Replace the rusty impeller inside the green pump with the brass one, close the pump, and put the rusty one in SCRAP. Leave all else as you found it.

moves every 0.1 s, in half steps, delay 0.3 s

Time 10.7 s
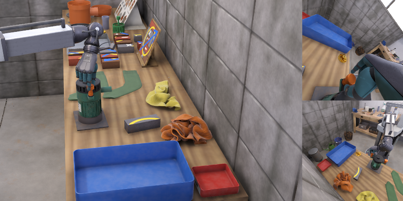C527 R437693659500600500478500402018t515521622i515571623m506537587r491531578l482532570e418644675

Rt501515494i502486497m500499497r500499497l501499498
R500500497t503528488i505471491m500498496r500499496l501499496
R500500497500496500500t504536483i506464485m500498496r500499496l502499496
R500498497500486500500m500498496r500499496l502500496
R500498497502474501500t504536482i507464485m500498496r500499496l502500496
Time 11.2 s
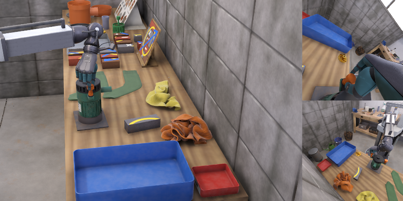C527 R437693659500600500478500402010t516526622i515566622m506536586r491531577l482532569e417644675

R500498497502464501500m500498496r500499496l501499496
R500498497500458500500i506465485m500499496r500499496l501499496
R500498497500452500500m501499496r500499496l500499496
R500500497501444498500i507464485m501499496r500499496
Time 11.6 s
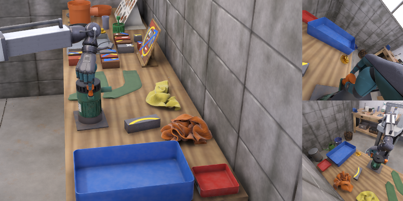C527 R437693659500600500492500400007t516527622i516565622m506534581r492530572l483531563e415644674

R500500497501434498500t502535483m500499496r500499496l500500498
R498498496501422498500t501535483m500499496r500500496l501501498
R499500494500410500500
R499500494502400501500m500500497r500500497
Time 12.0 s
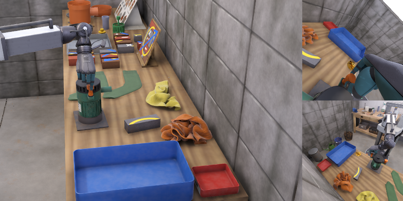C527 R437693659500600500529500404006t518527622i515565622m507532576r492528568l483530559e406644672

R499500494503394500500
R499500494503394500500
R499498494501396498500t499535483m500500498r500501497
R499498494501394498500
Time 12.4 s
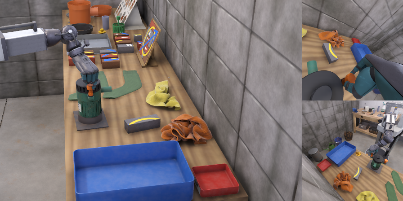C527 R437693660499600500583501444006t519527622i515565622m507532572r492528565l484531557e392644662

R501498493503394500500
R501498493503396500500
R501498493503394500500
R502498491504394501500
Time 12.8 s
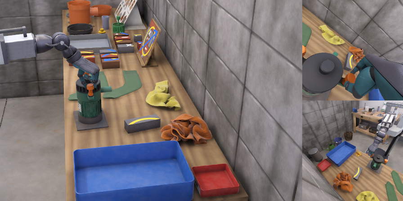C527 R437693660499600499598501519006t519528622i515565623m507532570r492529564l484531556e387644645

R504496493504394501500t498534483i507462483l500500501
R504496493503394500500
R504496493503396500500
R506496492502404501500
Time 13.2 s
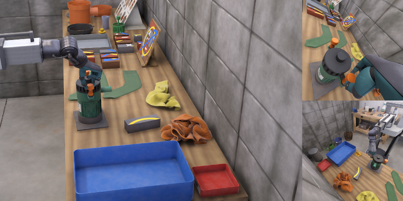C527 R437693660500600499557501582006t519528622i515566623m507532570r492529564l484531556e397644630

R506496492502440501500
hold
Rt498533484i506462484
hold
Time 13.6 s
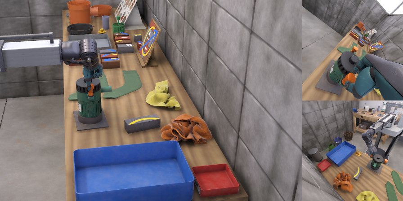C527 R436693660501600500491500600006t518528621i516566623m507532570r492529564l483531556e416644627

Rt499524490i504472491r500500499
R505496497t500507498i501491498r500500499l500500501
R504496495t501500500i501500500r499500500l500500499
Rt500499500i501500500r499500500l501500500
